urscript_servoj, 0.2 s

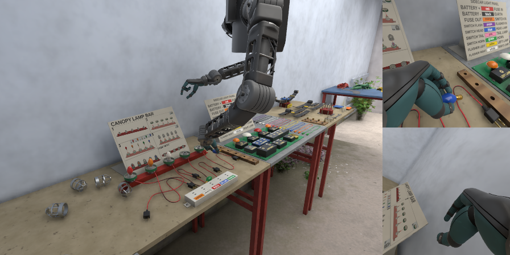R joints -59 23 7 134 -4 -2 22, 319 -273 327, 57 10 -81, 80 15 58, 16, tips 15 25 125, 15 69 126, 7 44 74, -10 40 66. L joints 10 30 -73 82 85 -33 -39, 166 -2 68, -53 -24 -82, -42 91 1, 19, tips 15 -30 124, 24 -63 125, 6 -65 125, -10 -43 56. Torso joints 671. Base. Camera 342 1120 588, -4 -95 -32, -100 5 -2
servoj([-1.0369, 0.3958, 0.1278, 2.3460, -0.0619, -0.0415, 0.3792]) # right
rq_move(212) # right
set_thumb([0.015, 0.025, 0.125]) # right
set_index([0.015, 0.069, 0.126]) # right
set_middle([0.007, 0.044, 0.074]) # right
set_ring([-0.010, 0.040, 0.066]) # right
servoj([0.1676, 0.5315, -1.2752, 1.4303, 1.4895, -0.5731, -0.6788]) # left
rq_move(205) # left
set_thumb([0.015, -0.030, 0.124]) # left
set_index([0.024, -0.063, 0.125]) # left
set_middle([0.006, -0.065, 0.125]) # left
set_ring([-0.010, -0.043, 0.056]) # left
set_torso([0.671])
set_base([0.000, 0.000, 0.0000])

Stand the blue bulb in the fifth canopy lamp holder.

servoj([-1.0377, 0.3950, 0.1279, 2.3458, -0.0624, -0.0412, 0.3788]) # right
set_thumb([0.015, 0.024, 0.124]) # right
set_index([0.015, 0.068, 0.125]) # right
servoj([0.2131, 0.5708, -1.3627, 1.6089, 1.0157, -0.5256, -0.3215]) # left
rq_move(246) # left
set_thumb([0.016, -0.041, 0.121]) # left
set_index([0.023, -0.058, 0.123]) # left
set_middle([0.006, -0.060, 0.123]) # left
set_ring([-0.010, -0.042, 0.056]) # left
set_base([0.000, 0.000, 0.0001])
